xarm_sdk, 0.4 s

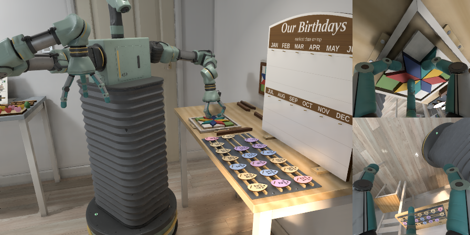R 275 -353 258, 0 0 -100, 0 100 0, 142, tips 0 -82 147, 71 41 147, -71 41 147. L 368 325 25, 15 -6 -99, 83 54 10, 45, tips 0 31 132, 26 -15 133, -26 -15 133. Base. Camera 1110 -810 468, -63 71 -31, 75 66 -4
right.set_servo_cartesian([275.3, -353.1, 258.1, 180.0, -0.1, -180.0])
right.set_gripper_position(850)
right.move_thumb(0.0, -81.8, 146.7)
right.move_index(70.7, 40.8, 146.7)
right.move_middle(-70.7, 40.8, 146.7)
left.set_servo_cartesian([367.6, 325.0, 24.9, 174.5, 7.9, 122.2])
left.set_gripper_position(268)
left.move_thumb(0.0, 31.5, 132.5)
left.move_index(25.8, -15.3, 132.9)
left.move_middle(-25.8, -15.0, 132.6)
base.move(0.0, 0.0, 0.0)

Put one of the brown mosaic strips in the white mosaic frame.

right.set_servo_cartesian([275.1, -353.1, 258.2, 179.9, -0.2, -180.0])
left.set_servo_cartesian([375.9, 333.3, 45.0, 175.1, 7.8, 124.3])
left.set_gripper_position(271)
left.move_thumb(0.0, 31.1, 132.3)
left.move_index(26.1, -15.8, 132.8)
left.move_middle(-26.4, -15.2, 132.6)
base.move(-0.1, -0.1, 0.0)
